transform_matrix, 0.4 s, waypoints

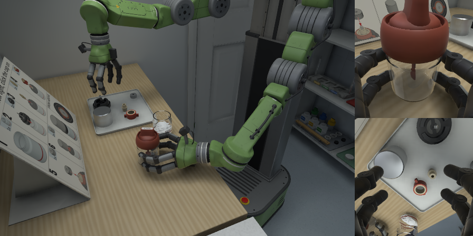R 586 -255 129, 6 5 -100, -89 -45 -7, 76, tips 19 -46 146, 18 46 146, -18 46 147, -18 -46 147. L 635 42 40, 55 -82 -16, -83 -56 -1, 55, tips 19 35 146, 18 -36 146, -18 -37 147, -18 36 146. Base. Camera 962 533 571, -55 -61 -58, -74 68 -1
right matrix: 0.456 -0.888 0.058 0.586 -0.890 -0.454 0.047 -0.255 -0.015 -0.073 -0.997 0.129; gripper: 0.076; thumb: 0.019 -0.046 0.146; index: 0.018 0.046 0.146; middle: -0.018 0.046 0.147; ring: -0.018 -0.046 0.147
left matrix: 0.084 -0.831 0.550 0.635 -0.142 -0.557 -0.818 0.042 0.986 -0.010 -0.165 0.040; gripper: 0.055; thumb: 0.019 0.035 0.146; index: 0.018 -0.036 0.146; middle: -0.018 -0.037 0.147; ring: -0.018 0.036 0.146
base: 0.000 0.000 0.000

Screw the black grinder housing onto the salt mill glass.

right matrix: 0.854 -0.521 0.005 0.585 -0.521 -0.854 0.004 -0.319 0.002 -0.005 -1.000 0.083; ring: -0.018 -0.046 0.146
left matrix: 0.084 -0.831 0.551 0.634 -0.139 -0.557 -0.819 0.042 0.987 -0.008 -0.162 0.039; gripper: 0.041; thumb: 0.019 0.004 0.136; index: 0.018 0.011 0.126; middle: -0.018 0.012 0.127; ring: -0.018 -0.009 0.129
